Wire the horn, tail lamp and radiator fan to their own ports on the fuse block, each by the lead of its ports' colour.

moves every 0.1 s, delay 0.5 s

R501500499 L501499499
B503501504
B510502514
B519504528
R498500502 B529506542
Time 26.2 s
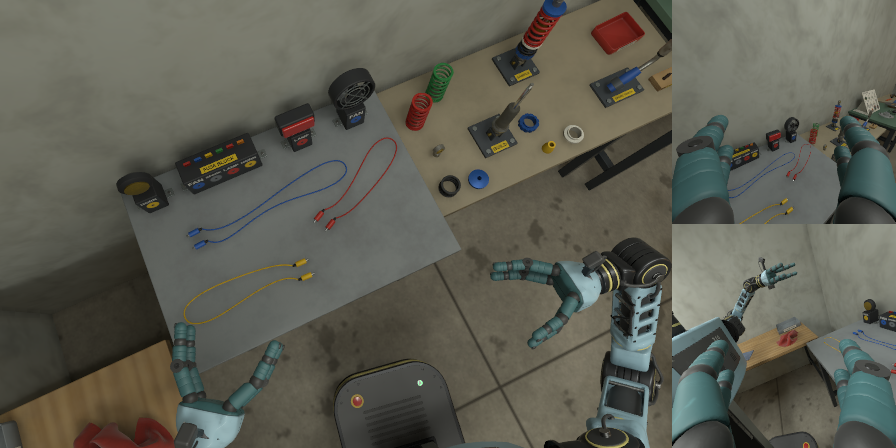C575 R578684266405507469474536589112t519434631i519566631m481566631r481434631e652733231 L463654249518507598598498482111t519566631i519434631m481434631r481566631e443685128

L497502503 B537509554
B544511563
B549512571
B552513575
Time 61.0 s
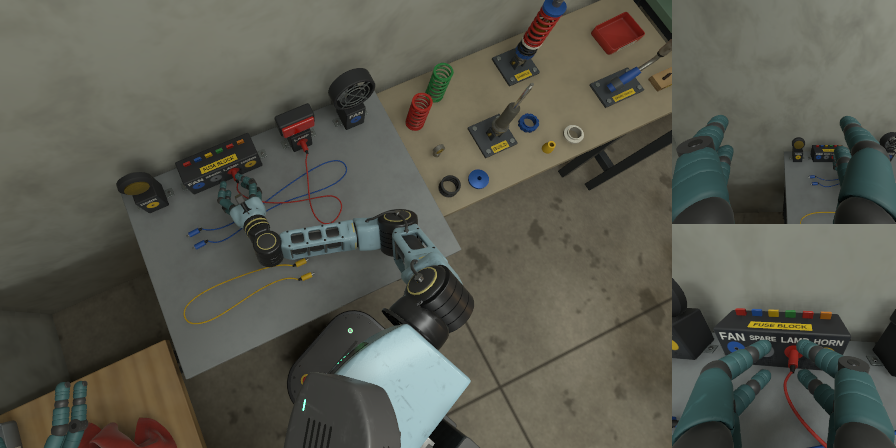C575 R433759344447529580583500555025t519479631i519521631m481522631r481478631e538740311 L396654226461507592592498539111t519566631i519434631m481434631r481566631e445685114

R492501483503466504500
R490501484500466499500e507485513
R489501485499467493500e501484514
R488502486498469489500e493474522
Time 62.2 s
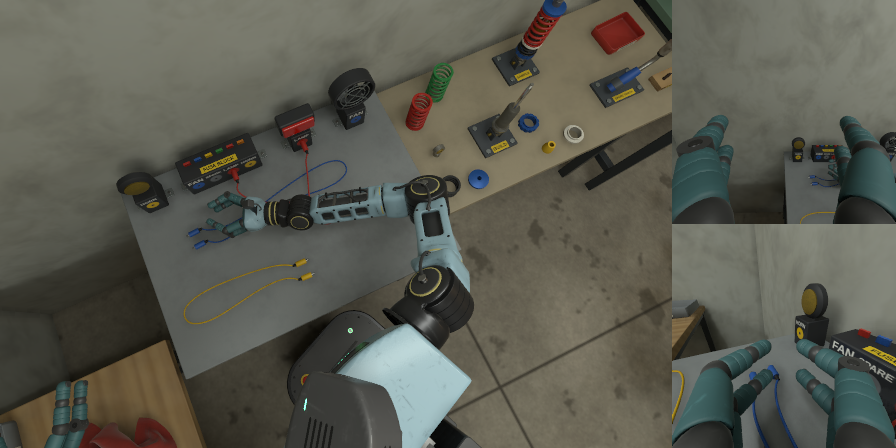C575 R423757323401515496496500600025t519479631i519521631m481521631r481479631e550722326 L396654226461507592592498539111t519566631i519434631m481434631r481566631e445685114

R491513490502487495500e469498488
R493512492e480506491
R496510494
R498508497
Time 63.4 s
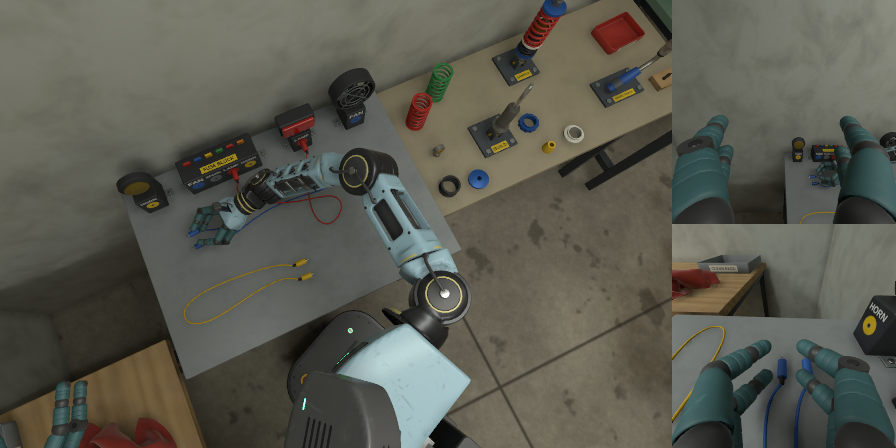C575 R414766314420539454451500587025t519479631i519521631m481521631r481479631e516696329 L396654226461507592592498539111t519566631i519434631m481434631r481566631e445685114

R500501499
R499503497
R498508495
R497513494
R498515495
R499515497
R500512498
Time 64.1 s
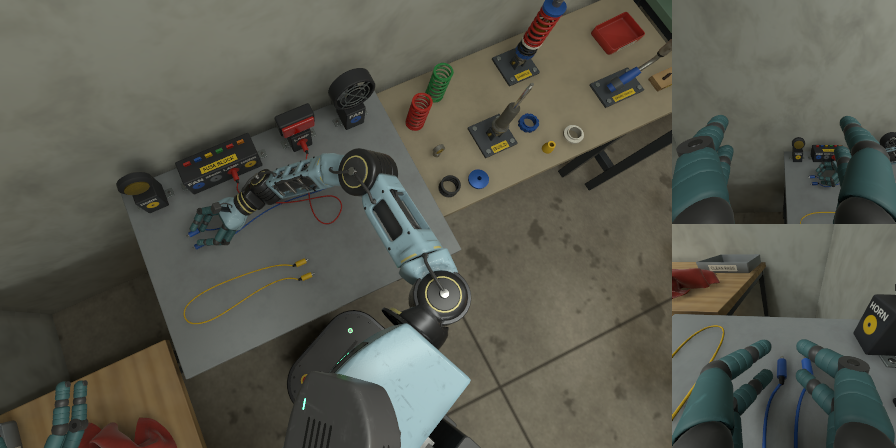C575 R414766314420539455451500587025t519479631i519521631m481521631r481479631e516696329 L396654226461507592592498539111t519566631i519434631m481434631r481566631e445685114

R501508499
R501505499
hold
R501501500
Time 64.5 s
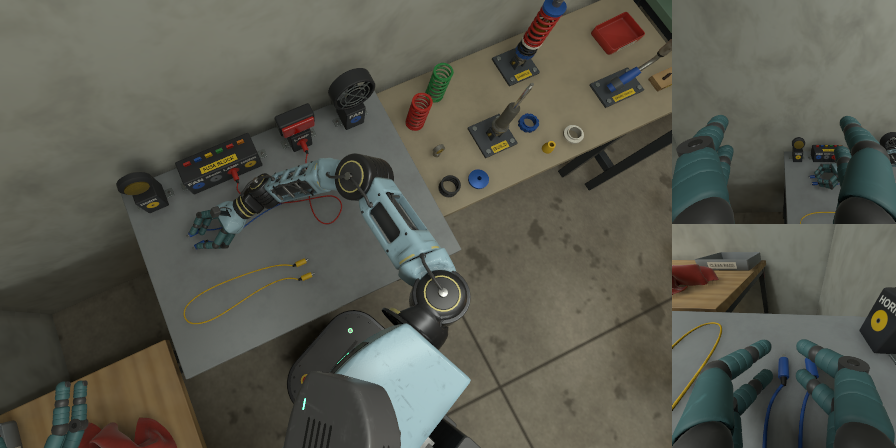C575 R412770313420539455451500587025t519479631i519521631m481521631r481479631e515699327 L396654226461507592592498539111t519566631i519434631m481434631r481566631e445685114

hold
hold
hold
Rm500499500r500501500
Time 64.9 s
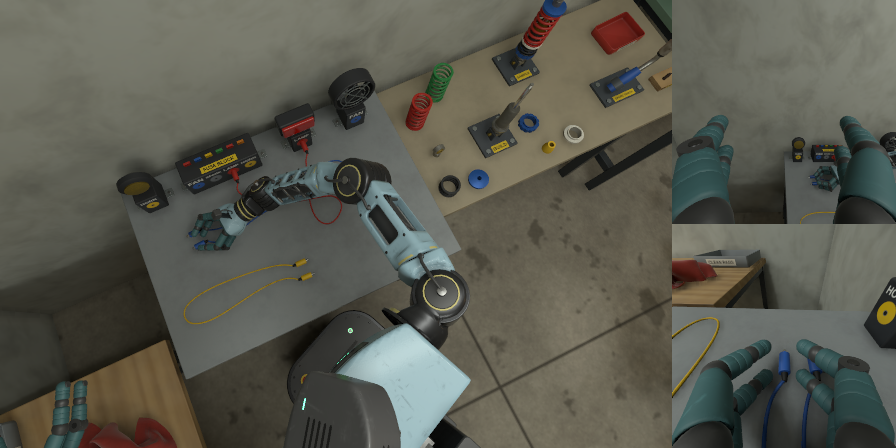C575 R412773312420539455451500587025t519479631i519521631m481521631r481479631e514702326 L396654226461507592592498539111t519566631i519434631m481434631r481566631e445685114

Rm500490500r500510500
hold
Rm500490500r500510500
Rm500491499r500508499
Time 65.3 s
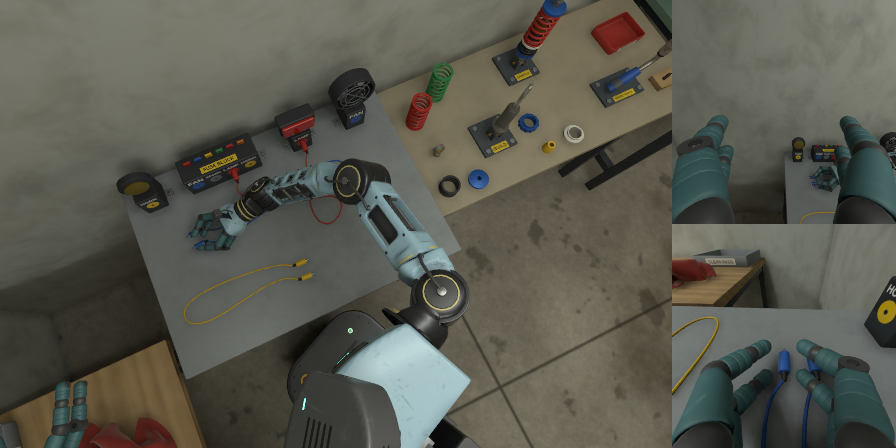C575 R412774312420539455451500587025t519479631i519521631m481521631r481479631e514702326 L396654226461507592592498539111t519566631i519434631m481434631r481566631e445685114

hold
Rm500493498r500506498
Rm500490497r500509497
Rm500487495r500513495
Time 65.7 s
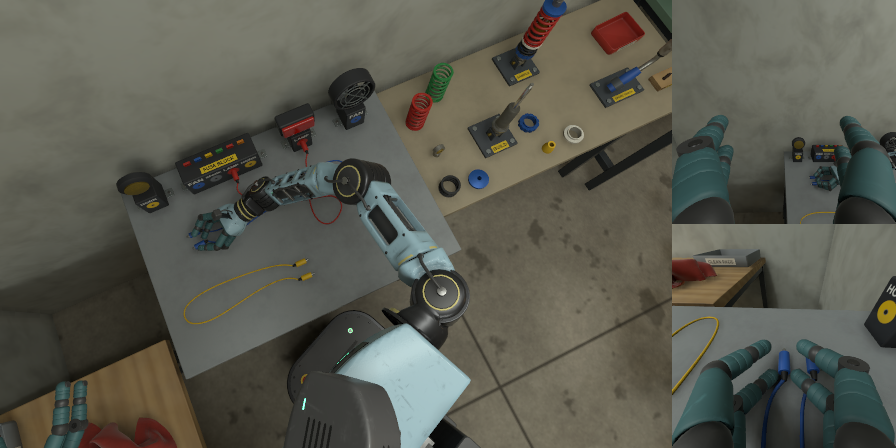C575 R412774312420539455451500587025t519479631i519521631m481514631r481487631e514702326 L396654226461507592592498539111t519566631i519434631m481434631r481566631e445685114

Rm500485494r500515494
Rm500484492r500516492
Rr500516492
hold
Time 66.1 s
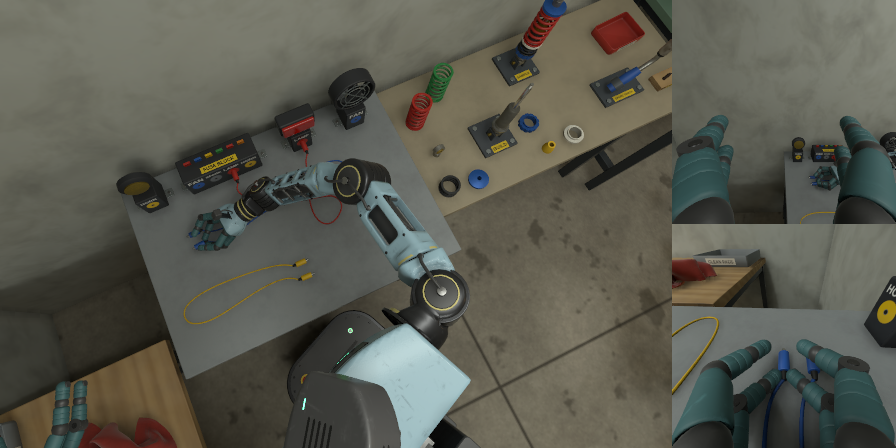C575 R412774312420539455451500587025t519479631i519521631m481510631r481490631e514702326 L396654226461507592592498539111t519566631i519434631m481434631r481566631e445685114

hold
R501496499
R501491499
R503479500500502500500
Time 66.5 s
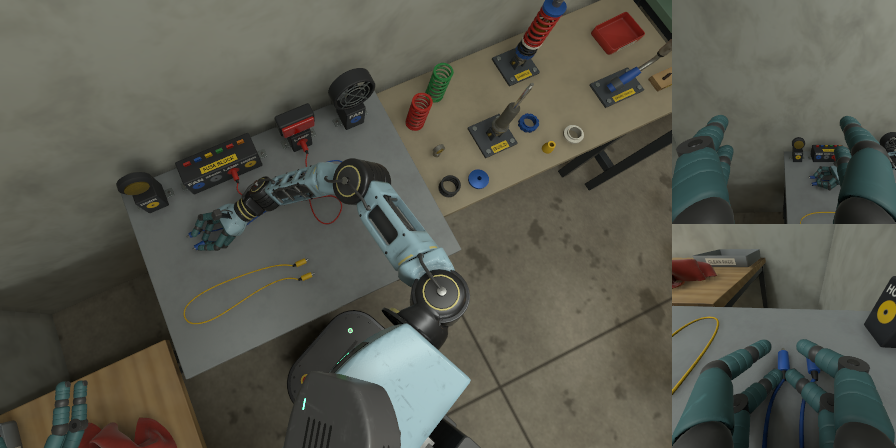C575 R412774312420539455451500587025t519479631i519521631m481509631r481491631e514702326 L396654226461507592592498539111t519566631i519434631m481434631r481566631e445685114

R508468503500505500500
R522463511500510500500
R538465519500514501500
R551475526499518501500
R558486529499520501500
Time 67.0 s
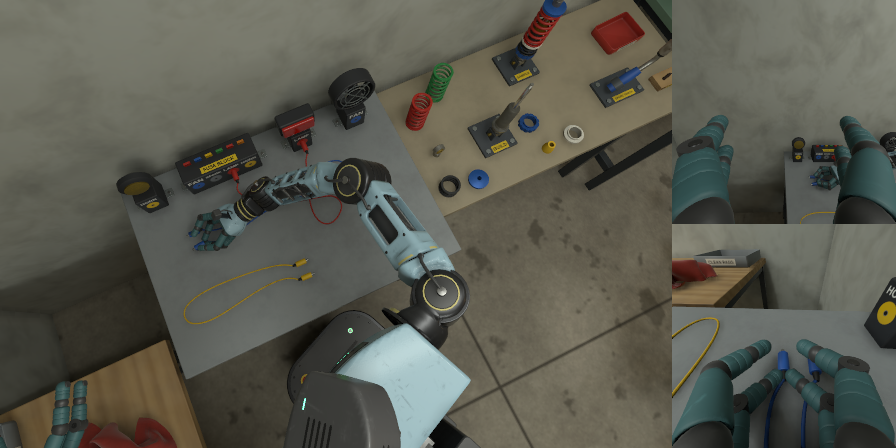C575 R412773312420539455451500587025t519479631i519521631m481509631r481491631e514701327 L396654226461507592592498539111t519566631i519434631m481434631r481566631e445685114

R560494530499522501500
R559498530499522501500
R553499527500521501500
R547500524500519501500
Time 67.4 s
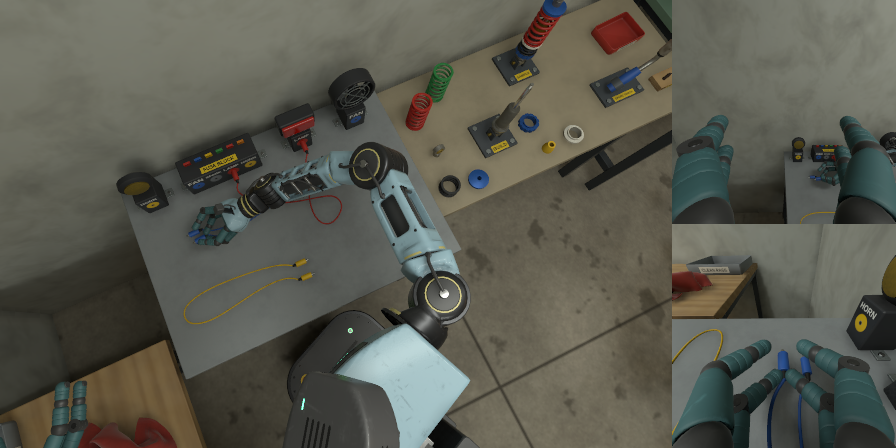C575 R417763315416539463459500591025t519479631i519521631m481509631r481491631e524694332 L395654226461507592592498539111t519566631i519434631m481434631r481566631e445685114

R541500522501517501500
R540500522501517501500
R540501523501518501500
R542501524501520501500
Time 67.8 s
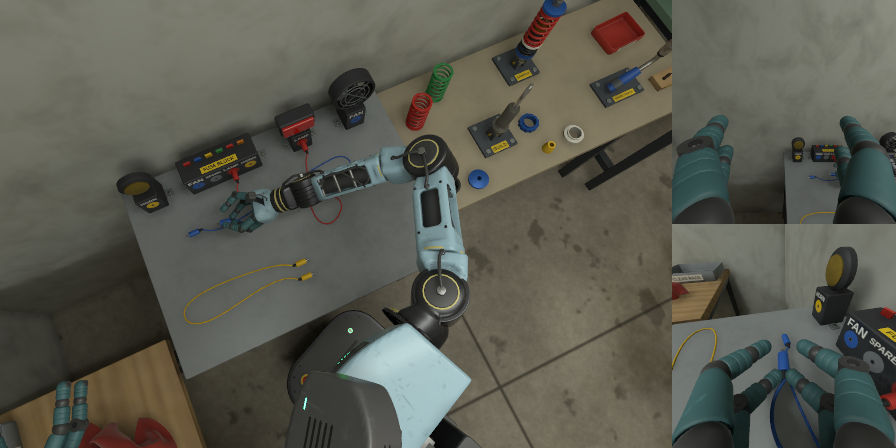C575 R435759325409538483482501598025t519479631i519521631m481509631r481491631e551699335 L396654226461507592592498539111t519566631i519434631m481434631r481566631e445685114

R546501526500523501500
R552501529500526501500
R557501532500529501500e536531438
R560502534501530501500
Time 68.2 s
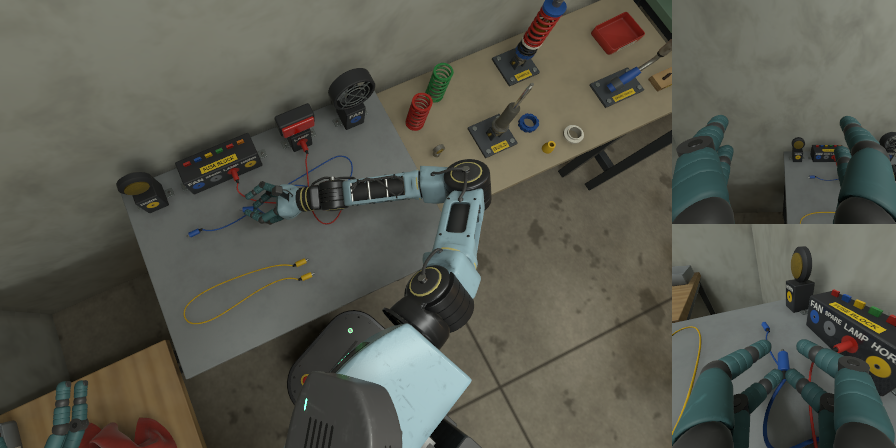C575 R449759332407538501501501600025t519479631i519521631m481509631r481491631e571712326 L396654226461507592592498539111t519566631i519434631m481434631r481566631e445685114

R560502534501530501500
R560502533501530501500
R560502532501529501500
R560502532501529501500e501523441
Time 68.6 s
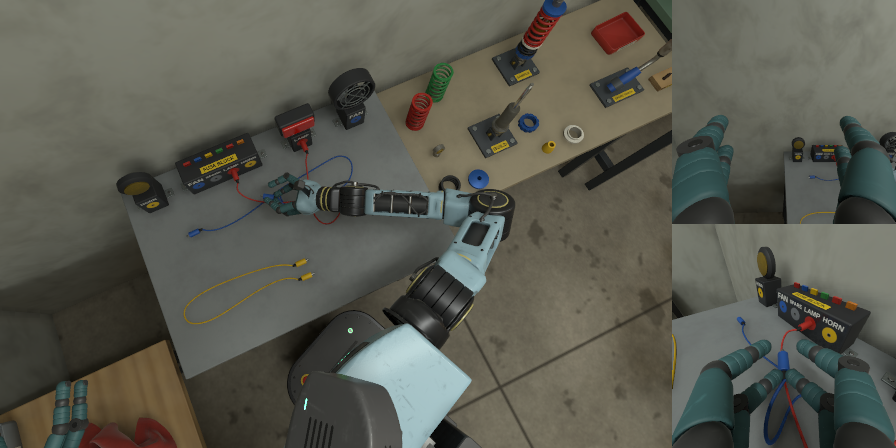C575 R462759340410537521523500597025t519479631i519521631m481509631r481491631e585721312 L396654226461507592592498539111t519566631i519434631m481434631r481566631e445685114

R561502532500528501500
R561502533500527501500
R561503533500526501500
R561504534500524501500
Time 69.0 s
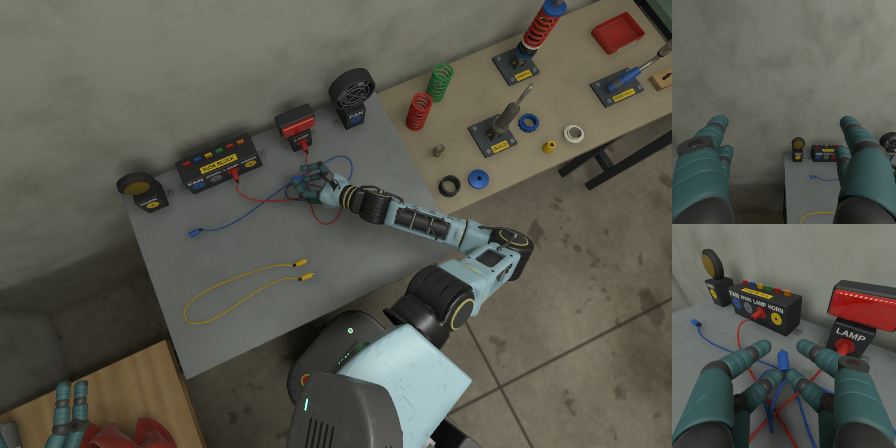C575 R481759351420536548552500586025t519479631i519521631m481509631r481491631e593729293 L396654226461507592592498539111t519566631i519434631m481434631r481566631e445685114

R555507535501522501500e488513480
R547511536501519501500e486513491
R530516534500515501500e481516500
R512518530500510501500
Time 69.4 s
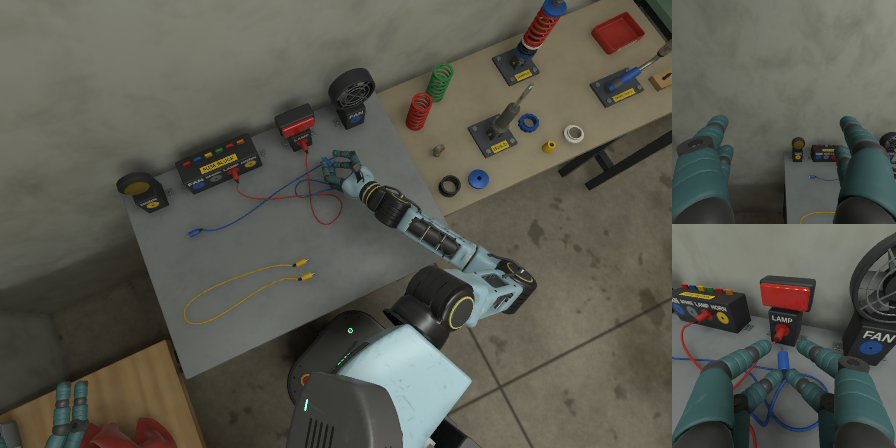C575 R500758362438535570574500567025t519479631i519521631m481509631r481491631e594734277 L396654226461507592592498539111t519566631i519434631m481434631r481566631e445685114

R499515523499506501500
R494510518
R494505513500502500500
R496502510
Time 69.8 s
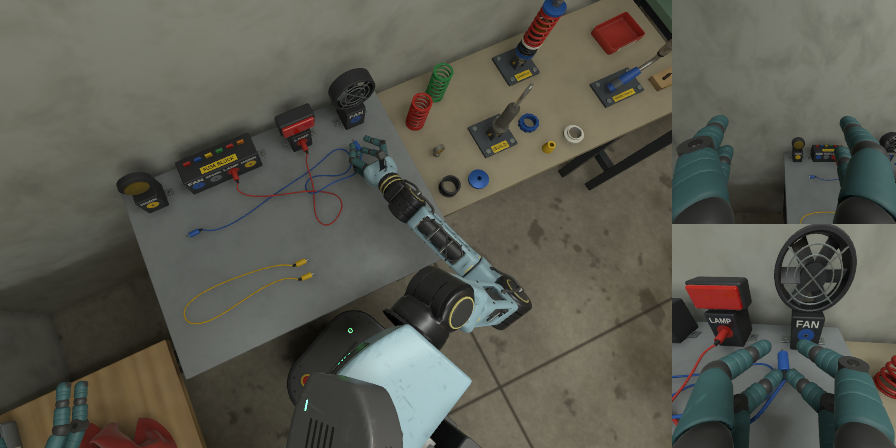C575 R518759374456534583588499547025t519479631i519521631m481509631r481491631e592738270 L396654226461507592592498539111t519566631i519434631m481434631r481566631e445685114

R497501506
R498500504
R499500503
hold
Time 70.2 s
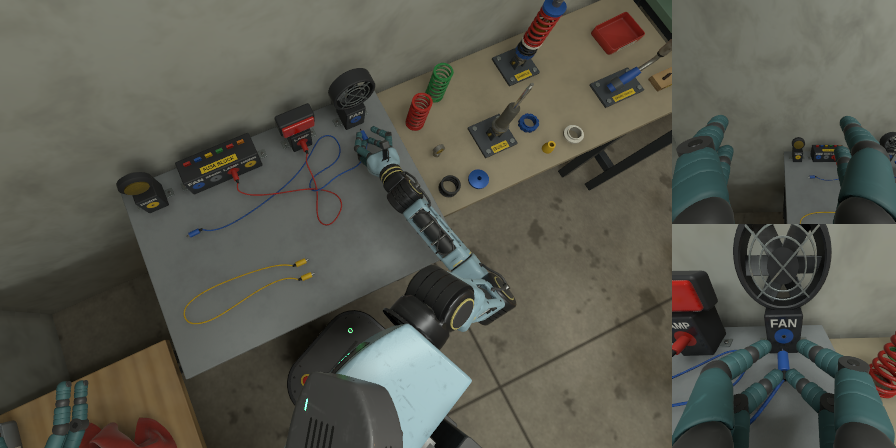C575 R521764382463534586592500540025t519479631i519521631m481509631r481491631e586742273 L396654226461507592592498539111t519566631i519434631m481434631r481566631e445685114

R500500501
hold
hold
hold
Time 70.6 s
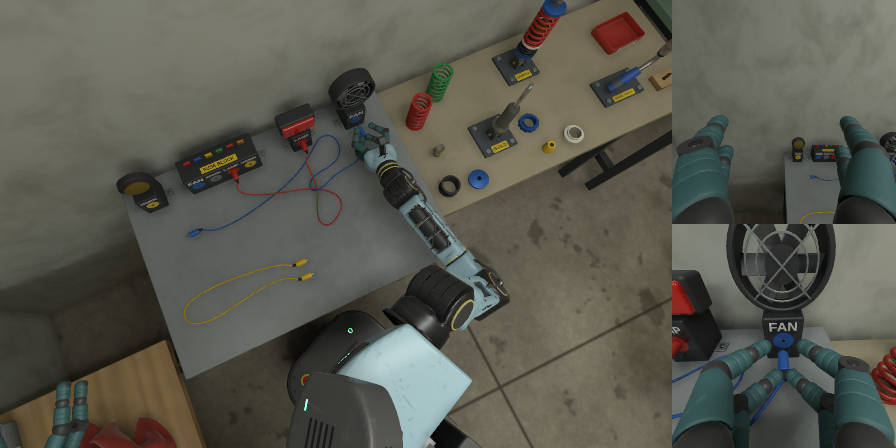C575 R520764385464534587592500539025t519479631i519521631m481509631r481491631e583743275 L396654226461507592592498539111t519566631i519434631m481434631r481566631e445685114

R499499503499500500500
R498499505499501499500
R498498508498501499500
R498499508498502499500
R498499507
R498499506
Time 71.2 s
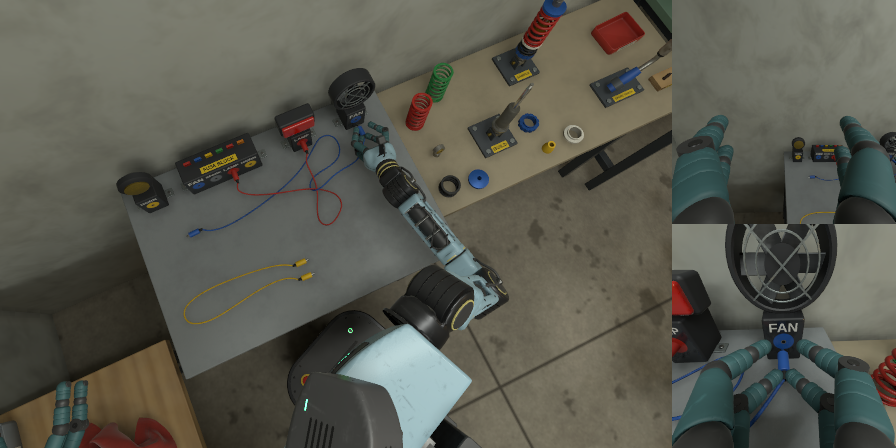C575 R519765386464534587592500539025t519479631i519521631m481509631r481491631e583744275 L396654226461507592592498539111t519566631i519434631m481434631r481566631e445685114

R498499505
R498500504
R498500504
R498500505
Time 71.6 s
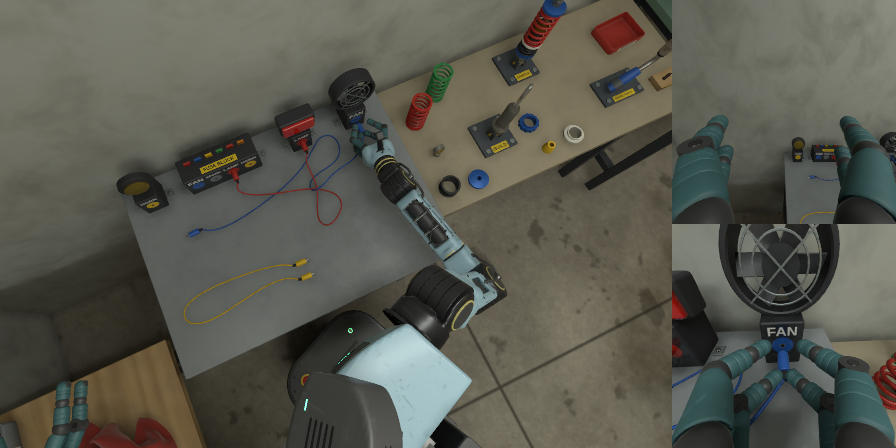C575 R519764388465536587593500537025t519479631i519521631m481509631r481491631e582744278 L396654226461507592592498539111t519566631i519434631m481434631r481566631e445685114

R497500506
R497501507
R496501510
R496501512m500495498r500504499
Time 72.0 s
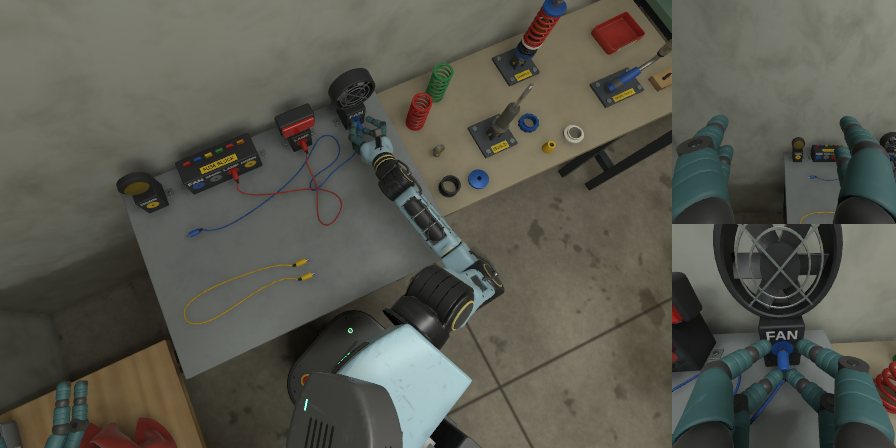C575 R518764390466536587593499537025t519479631i519521631m481509631r481491631e581744280 L396654226461507592592498539111t519566631i519434631m481434631r481566631e445685114

R495501513m500493497r500505498
R496501511m500490495r500507497
R498501506m500487494r500509497
R500501502m500485494r500511497
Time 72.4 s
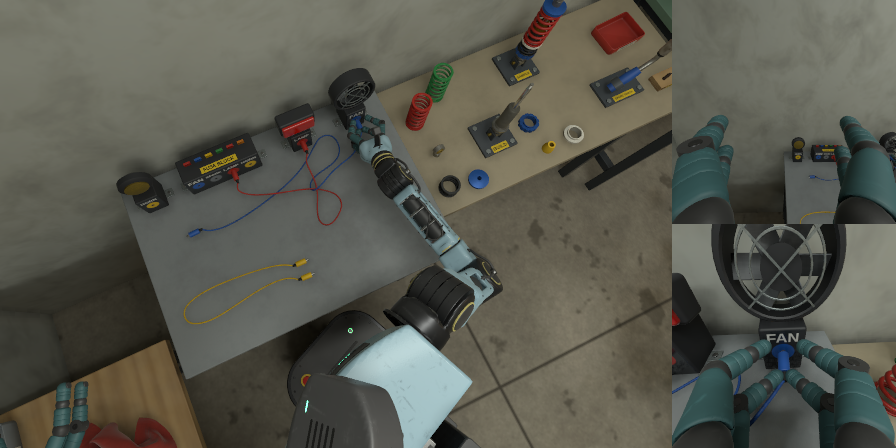C575 R517764391466537587593500537025t519479631i519521631m481509631r481492631e580744281 L396654226461507592592498539111t519566631i519434631m481434631r481566631e445685114

R501501499m500486495
R502500497e504499495
R502500497
R502500497
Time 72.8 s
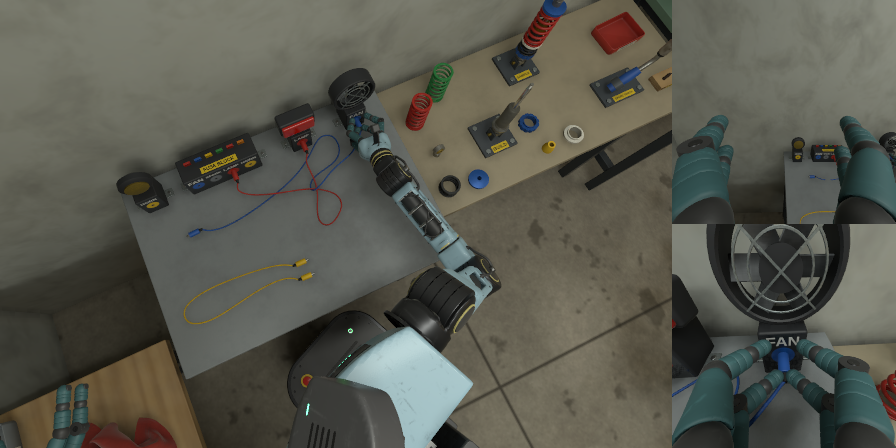C575 R517764392466537586593499537025t519479631i519521631m481510631r481492630e579744283 L396654225461507592592498539111t519566631i519434631m481434631r481566631e445685114

R502500497m500496498r500503498
Rm500493497r500505497
Rm500491495r500505496
Rm500488494r500507496
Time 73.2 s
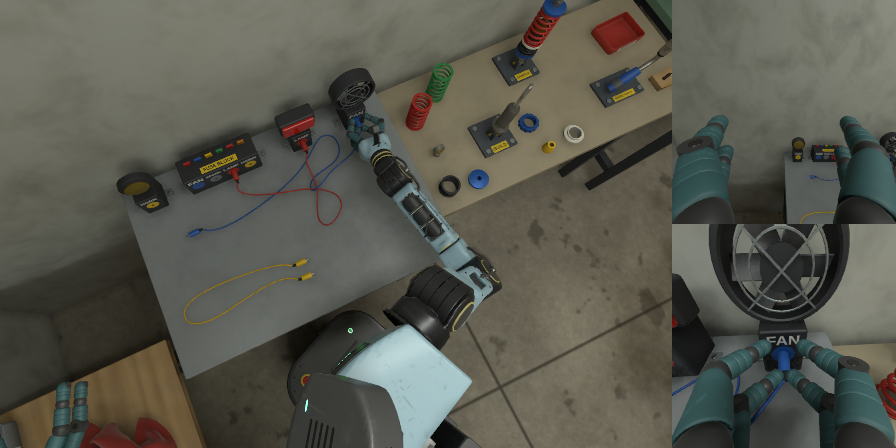C575 R517764392466537586593499537025t519479631i519521631m481510631r481492631e580744282 L396654226461507592592498539111t519566631i519434631m481434631r481566631e445685114

Rm500487493r500509495
Rm500486493r500513494
hold
hold
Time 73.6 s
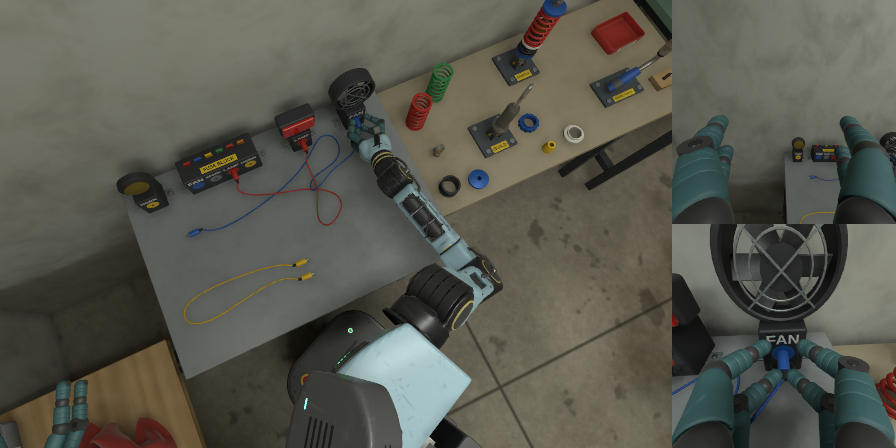C575 R517764391466536587593499537025t519479631i519521631m481509631r481491632e581744282 L396654226461507592592498539111t519566631i519434631m481434631r481566631e445685114

R501497496m500516501r500487500 L500499499t500488500i500512500m500512500r500488500
R502494493m500518501r500485500 L500499500
R503486485497497499500m500520501r500484500 Lt500489500i500511500m500511500r500489500
R502478476494493497500m500507500r500493500 Lt500489499i500510499m500510499r500490499
R496473467489488495500m500499500r500501500 Lt500489500i500511500m500511500r500489500
R488472460485483492500e545450523 Lt500489500i500511500m500511500r500489500
R479476457482479490500e540444534 Lt500488500i500512500m500512500r500488500
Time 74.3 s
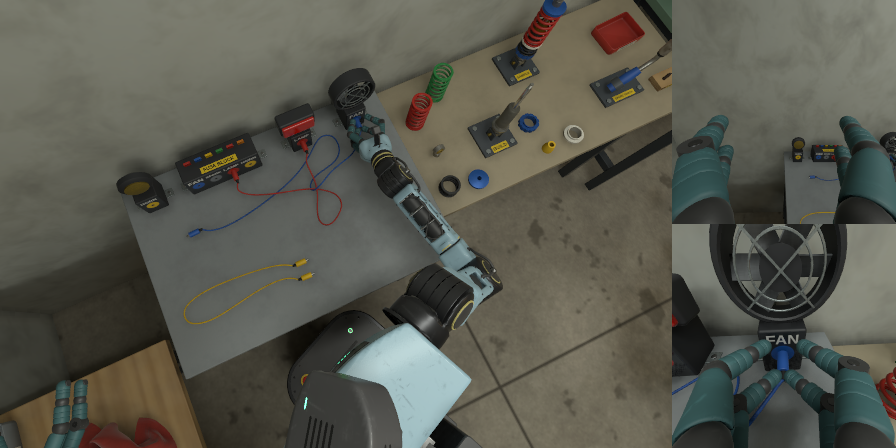C575 R517764391466536587593499537025t519479631i519521631m481508630r481489631e581744281 L396654227461507592592498539111t519564631i519436631m481436631r481564631e445685114

R472481457481477488500e529444541 Lt500488500i500511500m500511500r500489500
R468485459480476486500 L500500500t500488500i500511500m500511500r500489500
R467488460481476484500 Lt500488500i500512500m500512500r500488500
R466489461482476483500 Lt500488500i500512500m500512500r500488500
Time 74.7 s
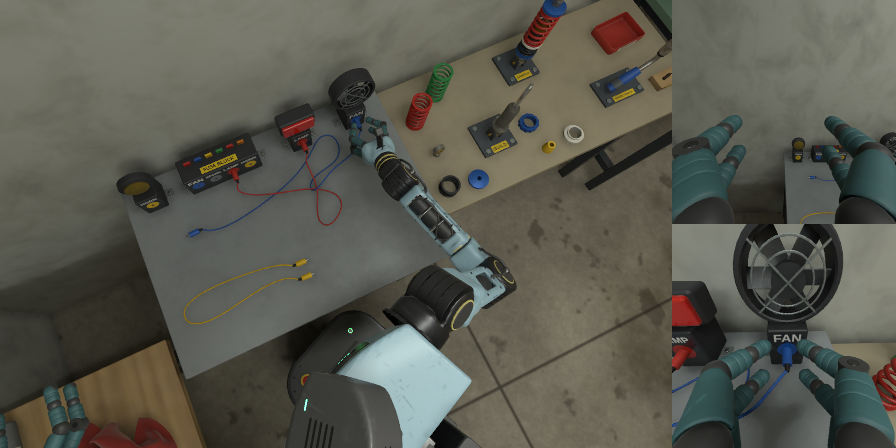C575 R518759385462541583591499542025t519479631i519521631m481524631r481476631e588739281 L396654227461507592592498539081t519548631i519450631m481450631r481550631e445685114

R465489459483476483500 Lt500495500i500512500m500512500r500488500
R464488458485476482500e479448555 Lt500495500i500506500m500506500r500494500
R463487456487478483500 Lt500497500i500506500m500506500r500494500
R466488457490482485500 Lt500495499i500506499m500506499r500494499
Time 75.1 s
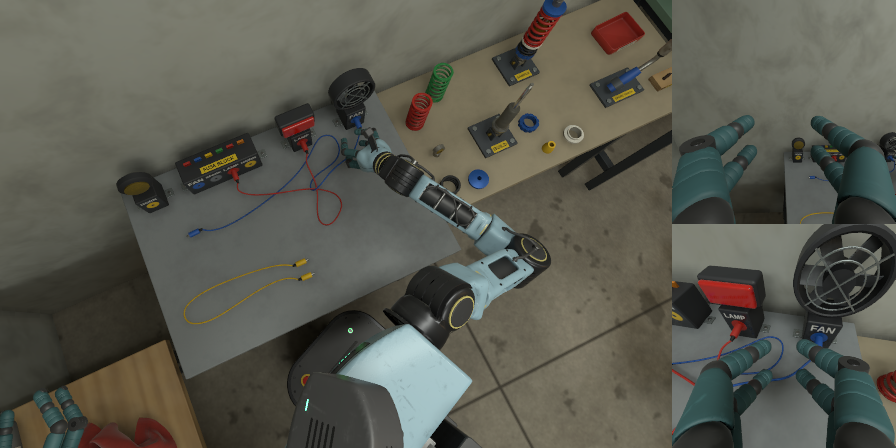C575 R510752371451561563579499562025t519479631i519521631m481521631r481479631e599722293 L396654227461507592592498539055t519534631i519463631m481463631r481537631e445685114

R471489461492487489500 Lt500488496i500518494m500518494r500482494
R479492471495492493500 Lt500495499i500507498m500507498r500493498
R487494480 Lt500502501i500498501m500498501r500502501
hold
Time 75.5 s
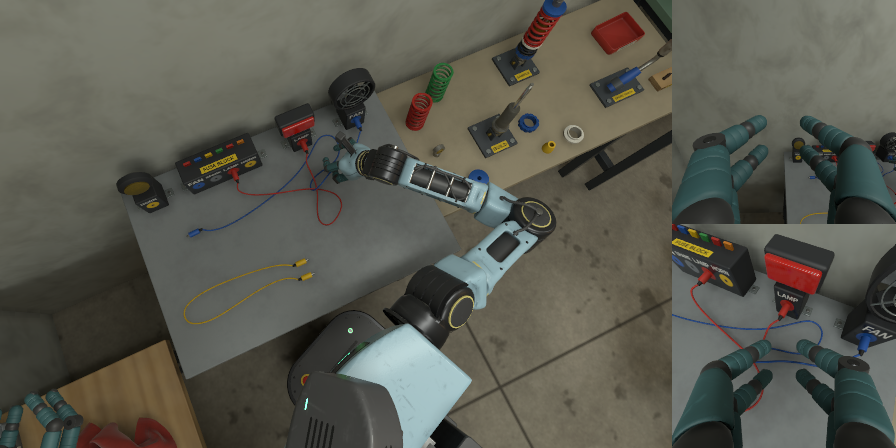C575 R499749358452579537560499580025t519479631i519521631m481521631r481479631e596708309 L396654227461507592592498539032t519524631i519475631m481475631r481525631e444685114

R498498495
hold
hold
hold
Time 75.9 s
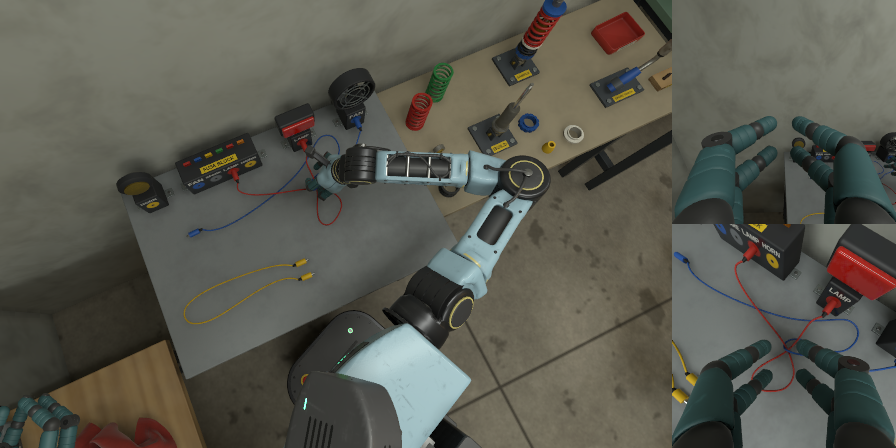C575 R489746345459588522546500589025t519479631i519521631m481521631r481479631e587690322 L395654227461507592592498539011t519514629i519487628m481487628r481513628e444685114

hold
hold
L502499498
hold
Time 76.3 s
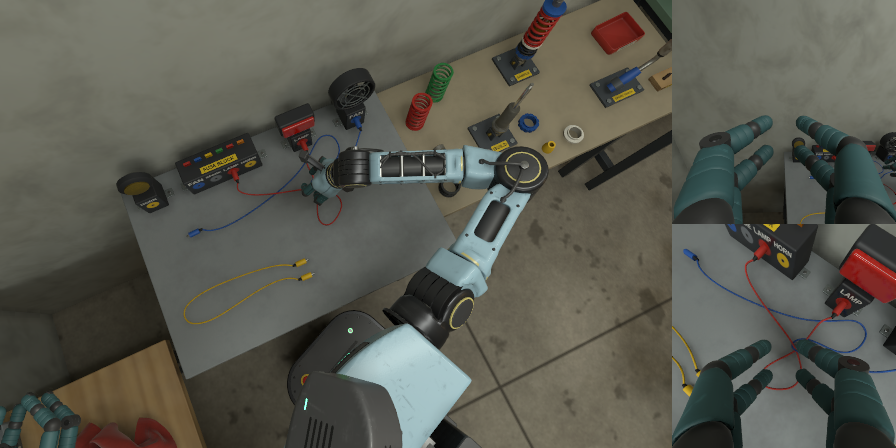C575 R487745343459589520544500590025t519479631i519521631m481521631r481479631e585687324 L396654227461507592592498539024t519520631i519480631m481480631r481520631e444685114

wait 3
B500500498
B500498493
B499496484
B499494475
B498492466
B498490459
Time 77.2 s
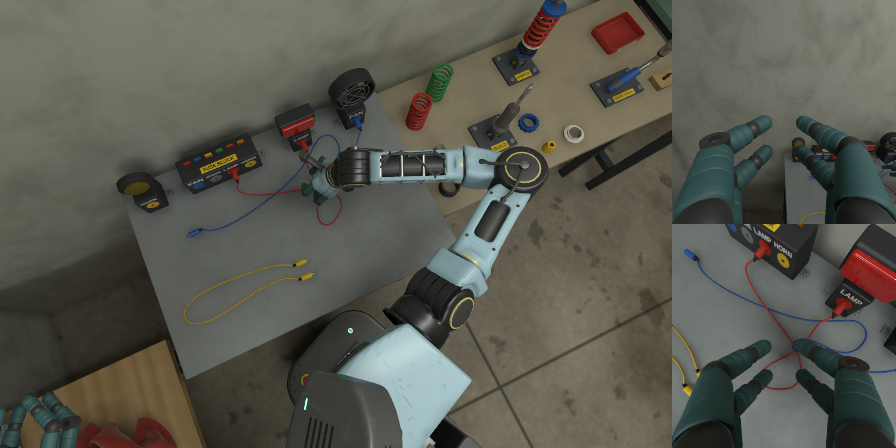C575 R487745343459589520544500590025t519479631i519521631m481521631r481479631e585687324 L396654227461507592592498539024t519520631i519480631m481480631r481520631e445685114

B497488451
B497487444
B496485438
B496484432
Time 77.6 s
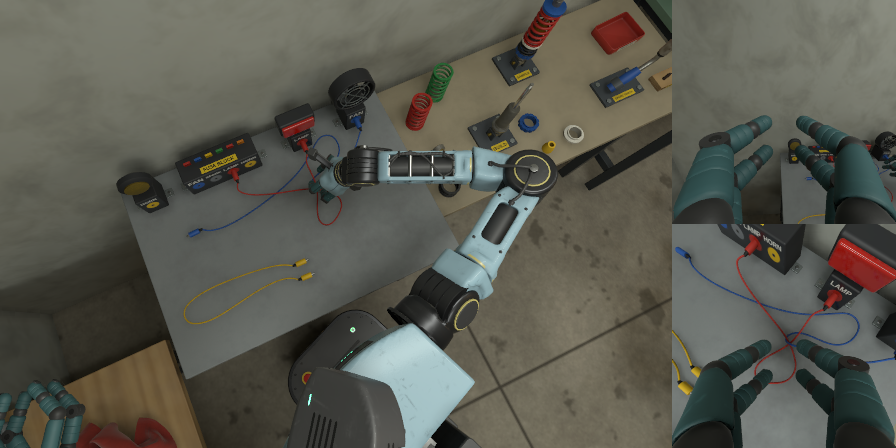C575 R493745345460589522548500588025t519479631i519521631m481521631r481479631e590687322 L397654232465507593594498535024t519520631i519480631m481480631r481520631e442685118

B496483427
B496482423
B495481420
B495480417
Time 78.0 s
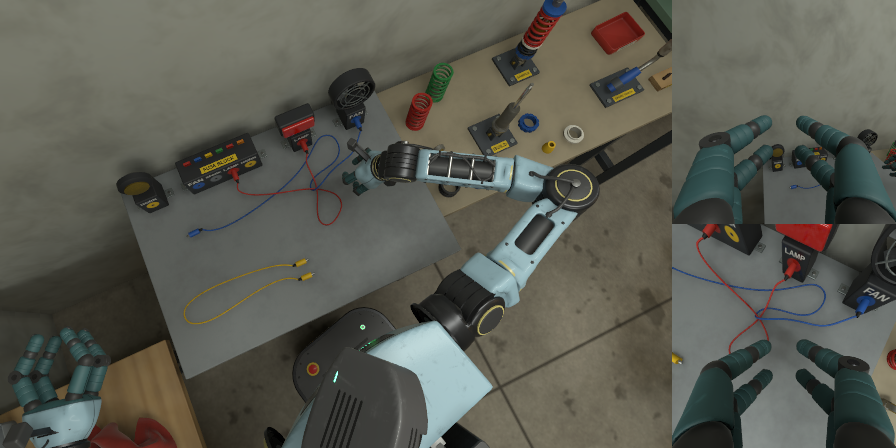C575 R516745350464589527560500580025t519479631i519521631m481521631r481479631e609687314 L405654252478507597598498522024t519520631i519480631m481480631r481520631e434685132

B495480415
B495480414
B494480414
B494480416
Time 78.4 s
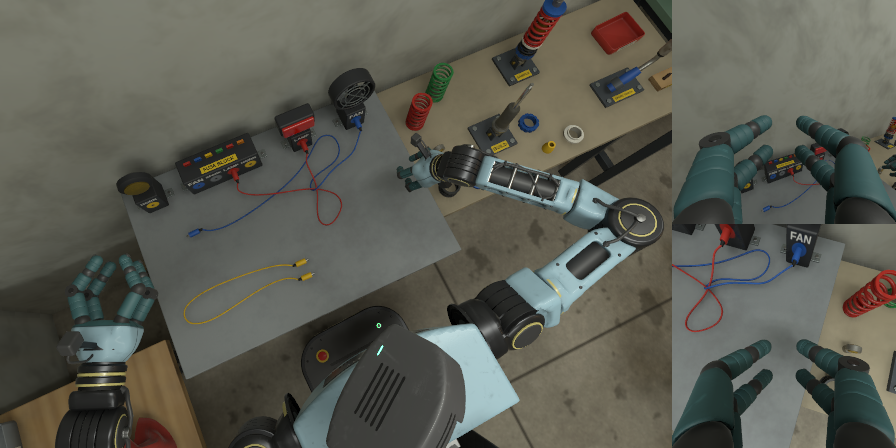C575 R551745351470589534575500566025t519479631i519521631m481521631r481479631e635687296 L423654279499507600600498501024t519520631i519480631m481480631r481520631e425685156

B495480418
B496481420
B496482424
B496483429
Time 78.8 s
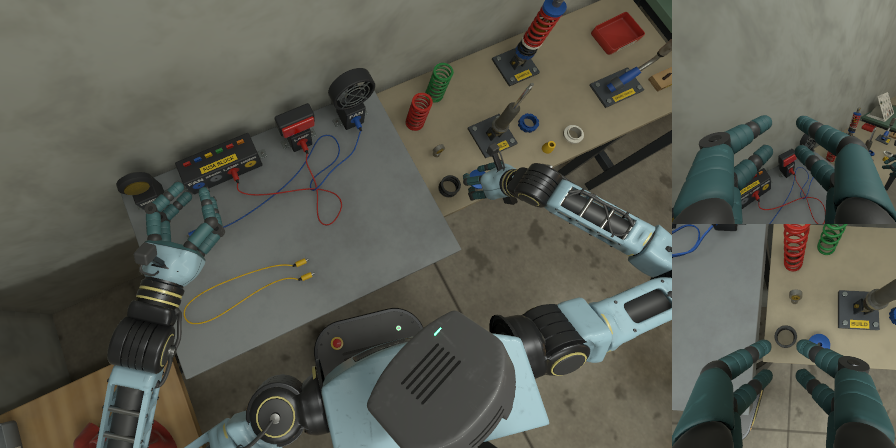C575 R592745344479589540589500546025t519479631i519521631m481521631r481479631e659687270 L450654305524507597597498477024t519520631i519480631m481480631r481520631e422685185

B496484434
B496486439
B497488446
B497489454
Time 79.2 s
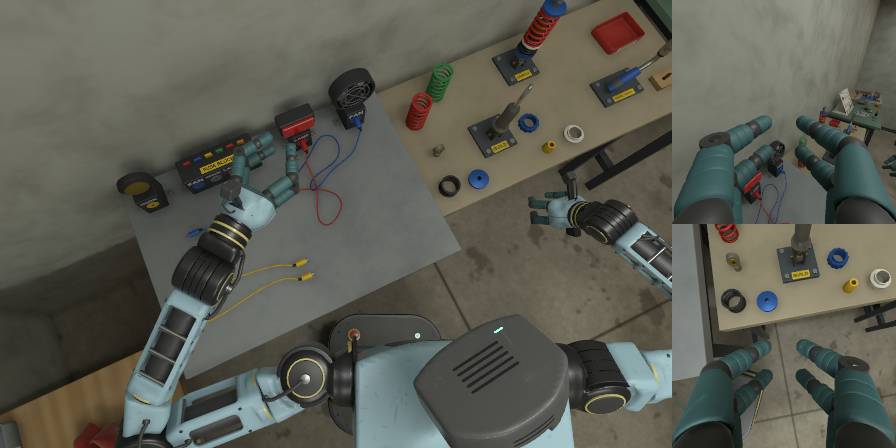C575 R629745327489589544597500523025t519479631i519521631m481521631r481479631e677687239 L482654323546507588589498454024t519520631i519480631m481480631r481520631e426685214

B498490462
B499492469
B499495477
B499497486
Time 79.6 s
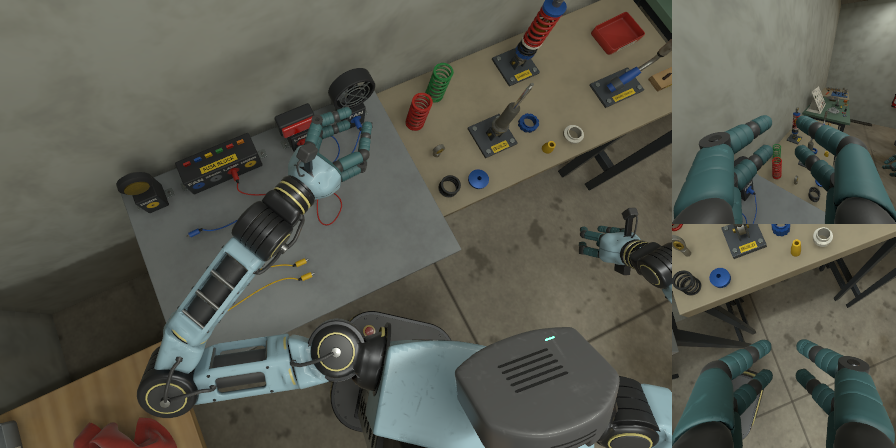C575 R656745307498589545600500503025t519479631i519521631m481521631r481479631e685687211 L510654332563507578578498437024t519520631i519480631m481480631r481520631e434685236

hold
hold
hold
hold
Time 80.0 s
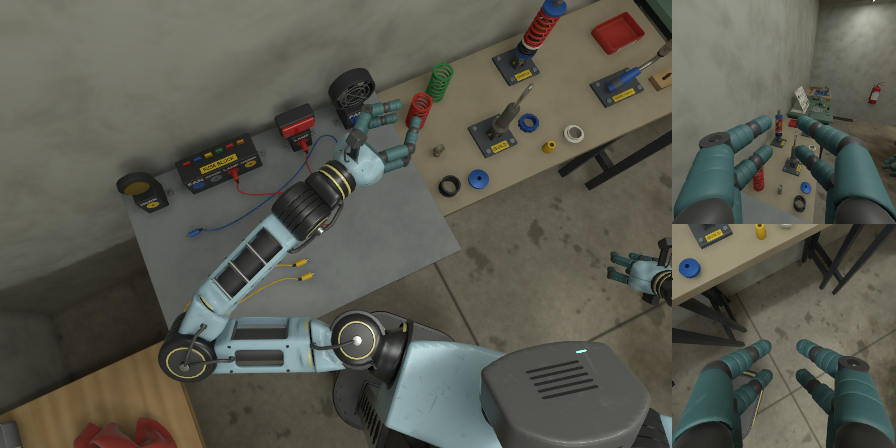C575 R669745292504589545600500491025t519479631i519521631m481521631r481479631e687687194 L528654335571507570570498429024t519520631i519480631m481480631r481520631e441685248

hold
hold
Le500494494
Le501484487
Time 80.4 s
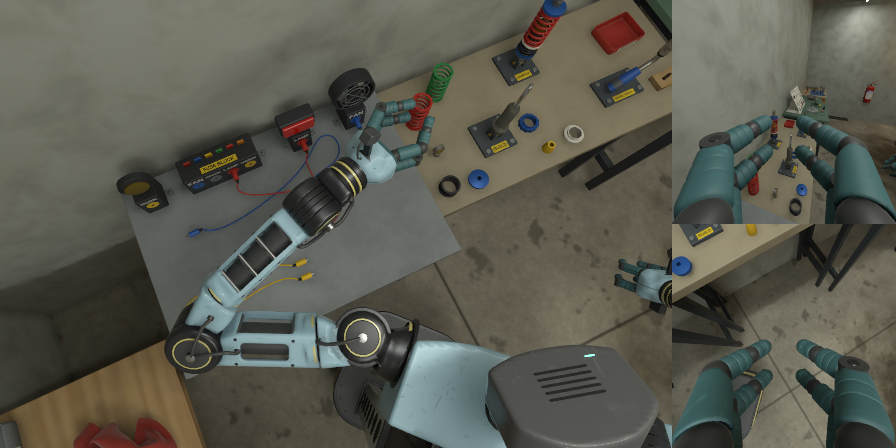C575 R672745289505589545599500489025t519479631i519521631m481521631r481479631e687687191 L531654335573507568568498427024t519520631i519480631m481480631r481520631e442685251

Le503474480
Le505468476
Le507467476
Le508470479
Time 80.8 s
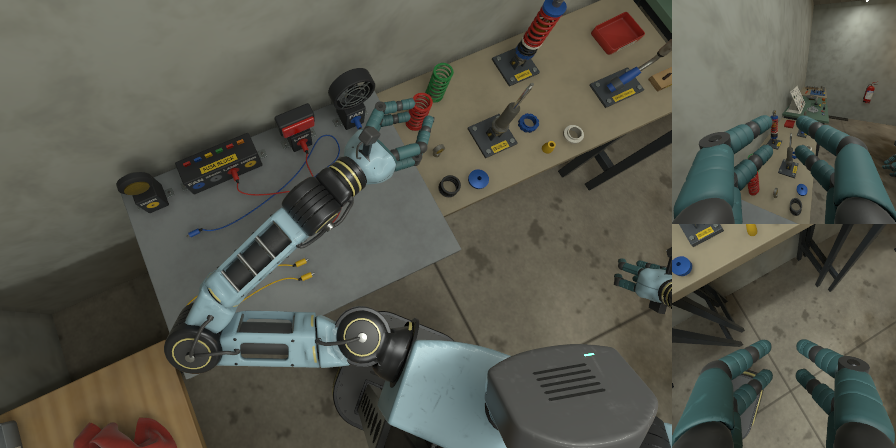C575 R672745289505589545599500489025t519479631i519521631m481521631r481479631e687687191 L531654335573507568568498427024t519520631i519480631m481480631r481520631e442685251

Le509473482
Le509476484
Le509478486
Le509480488
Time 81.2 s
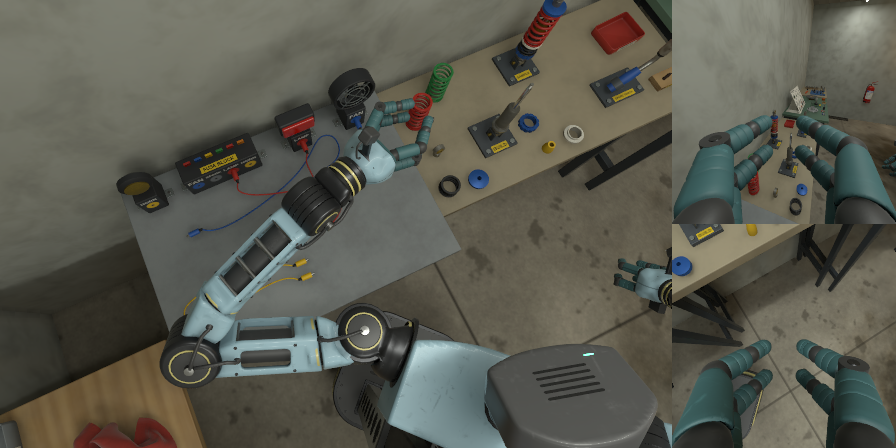C575 R672745289505589545599500489025t519479631i519521631m481521631r481479631e687687191 L531654335573507568568498427024t519520631i519480631m481480631r481520631e443678245

L497500499
L495502499
L487508503500498500500
L477517508499495500500
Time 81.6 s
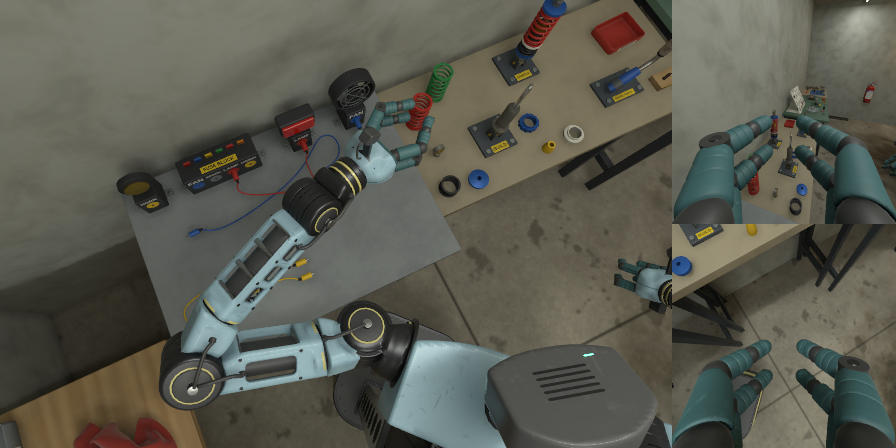C575 R672745289505589545599500489025t519479631i519521631m481521631r481479631e687687191 L531654335573507568568498427024t519520631i519480631m481480631r481520631e446669239

L467525516499490501500
L459531523499485501500
L454534528499481502500
L451535531498479502500
